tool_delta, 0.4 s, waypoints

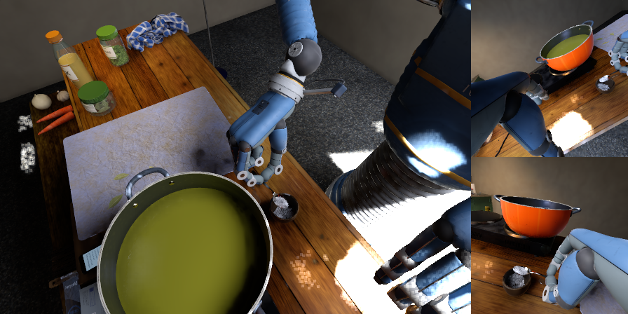R 30 598 338, 3 90 -44, -89 -18 -43, 0, tips 29 62 176, 34 85 179, 11 70 108, -18 66 97. L 294 460 121, 0 100 0, 87 0 50, 154, tips 27 17 196, 37 -167 198, 7 -168 200, -22 -169 194. Camera 649, -5 82 57, 100 6 0

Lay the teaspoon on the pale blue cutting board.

R555541382500500502500t501503499i501496498m500501499r500500499 L500500500500500500500
